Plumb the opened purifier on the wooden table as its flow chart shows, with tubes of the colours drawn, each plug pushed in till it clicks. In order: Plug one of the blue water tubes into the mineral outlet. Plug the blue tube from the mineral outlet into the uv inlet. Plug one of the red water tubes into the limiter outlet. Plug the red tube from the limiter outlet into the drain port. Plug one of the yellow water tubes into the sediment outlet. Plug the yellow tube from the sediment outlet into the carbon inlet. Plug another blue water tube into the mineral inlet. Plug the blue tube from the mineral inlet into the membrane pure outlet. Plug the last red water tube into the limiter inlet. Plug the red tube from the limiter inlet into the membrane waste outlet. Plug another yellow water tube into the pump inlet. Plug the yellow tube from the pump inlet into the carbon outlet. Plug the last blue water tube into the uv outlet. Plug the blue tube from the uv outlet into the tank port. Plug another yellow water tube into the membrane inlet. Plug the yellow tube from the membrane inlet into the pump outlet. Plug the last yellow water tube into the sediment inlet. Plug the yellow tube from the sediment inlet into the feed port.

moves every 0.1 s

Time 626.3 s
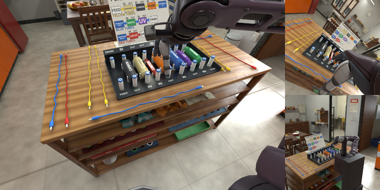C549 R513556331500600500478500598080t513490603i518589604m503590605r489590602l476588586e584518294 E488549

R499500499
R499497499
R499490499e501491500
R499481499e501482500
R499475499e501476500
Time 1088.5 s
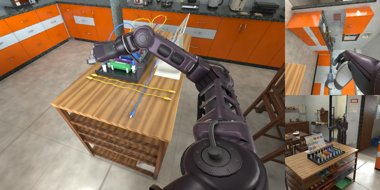C546 R457567356443568546423475442015t514520590i514559591m506537563r492534556l482533550e555567329 E459546

R506522502486504496500
R507525502483504496500
R508527502483505495500
R508527502483505495500
R508527502483506495500
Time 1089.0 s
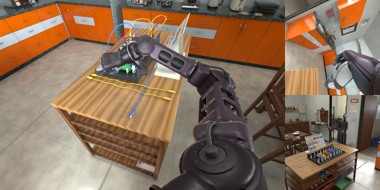C546 R462581358452583528416466457014t514520590i514558591m506537563r492534556l482533550e557569327 E459546

R509528503483506494500
R510527503484506494500
R510528503484506494500
R510528503484507494500
R510529504484507493500
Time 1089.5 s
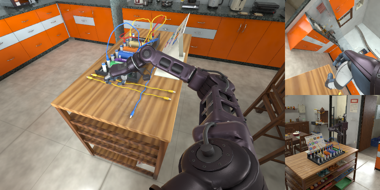C546 R468596359464593506409466478014t514520590i514558591m506537563r492534556l482533550e557572326 E459546

R510527504485507493500
R510529504484508493500
R510528504485509493500
R511529504485509493500e498503500
R512529504486508493500
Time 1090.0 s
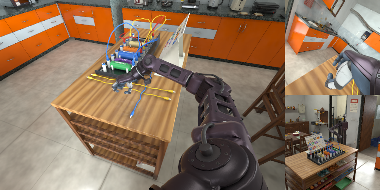C546 R474611361475595483403474501014t514520590i514558591m506537563r492534556l482533550e556575326 E459546

R512528505486509493500
R511530506486509492500
R511530506486509492500
R511529506487510492500
R511529505488510492500
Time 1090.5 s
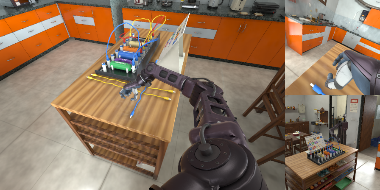C546 R480627364483591463403491522014t514520590i514558591m506537563r492534556l482533550e552579326 E459546

R510529505490508493500
R508529504492506494500
R506526502494505496500
R503522501497503498500
R502515500499502499500
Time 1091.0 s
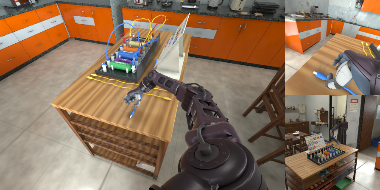C546 R484640365485587454405501531014t514520590i514558591m506537563r492534556l482533550e546585326 E459546

R501509499
R501504499500500499500
hold
hold
R500503495499500500500
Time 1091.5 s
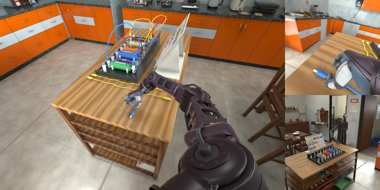C546 R484642365486587453405502531014t514520590i514558591m506537563r492534556l482533550e544586326 E459546

R501508490497500501500
R501512486496500501500
R501513485496499501500
R500512488497499501500
R499511491
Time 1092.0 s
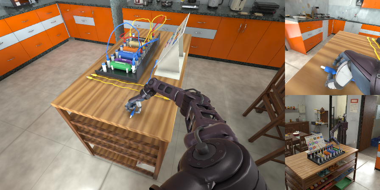C546 R484649359485584448405502531014t514520590i514558591m506537563r492534556l482533550e545589324 E459546

R498508495
R499505497
R499502498
hold
Rt501504500i501495500
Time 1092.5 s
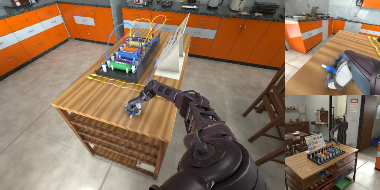C546 R484650359485584448405502531014t514520590i514558591m506537562r492534555l482533550e544590323 E459546

R500501498
Rt501504500i501495500
Ri500495500
Rt500502500i500495500
Rt500502500i500495500
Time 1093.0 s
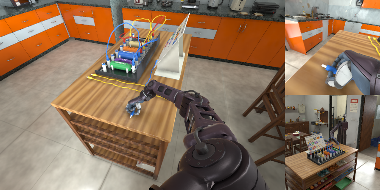C546 R484650359485584448405502531006t515525591i515550592m506537561r492534555l482533550e544590323 E459546

Rt500503500i501495500
Rt500503498i501496498
Rt501512494i502488493m500500498r500500498l500500498
Rt502519489i504482487
R500500498t502521488i503481486m500500497r500500497
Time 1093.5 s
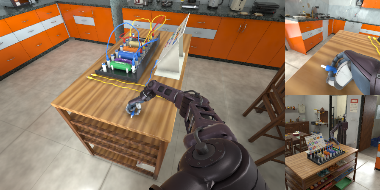C546 R484651359485584448405502531003t514526590i517548591m506537560r492534554l482533548e544590323 E459546

R499497498i502482487m500500497l500500498
R500493499t503520489r500500498
R501486501i504481487m500500497r500500498l501500498
R501480503t504520488r500500498l501501498e507488505
R501480504
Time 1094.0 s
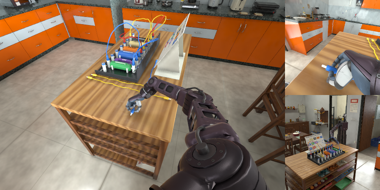C546 R484645360485584448405502531002t514527590i515548592m506537556r492534551l483534546e547588324 E459546

R501483503m500500498r500500498l500500498
R500489501
hold
Rm500501498r500501498l500501499
hold
hold
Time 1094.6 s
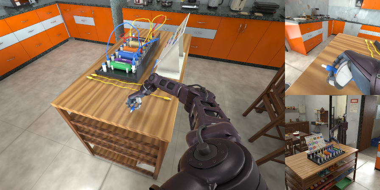C546 R485641360485584448405502531003t514527590i515548592m506538553r492534548l482535544e548585325 E459546

R498498495501500500500
R496497491502499501500
R493495485504497501500
R490493479506495502500
R487490473509493503500
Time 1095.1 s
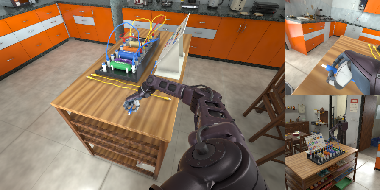C546 R481639354486587453403498526003t514527590i515548592m506538553r492535548l482535544e552584323 E459546

R484488468511491505500
R484488466513489505500
R485488468513488505500
R484487469514488505500
R484486469514488506500
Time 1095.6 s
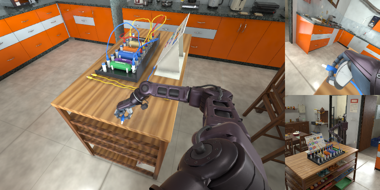C546 R473633338485595472401486504003t514527590i515548592m506538553r492535548l482535544e559582322 E459546

R485484470515488506500
R486481472515489505500
R486478474515489504500e502490503
R487475477515488504500
R489472481515488505500
